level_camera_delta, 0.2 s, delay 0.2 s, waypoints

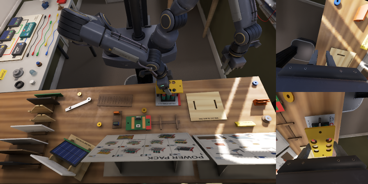R 82 696 417, 34 94 -1, 4 0 100, 75. L 374 677 484, 0 100 0, 17 0 -99, 27. Base. Camera 1659, -10 87 49, 99 11 0

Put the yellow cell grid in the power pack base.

R497505500500500500490 L501501500
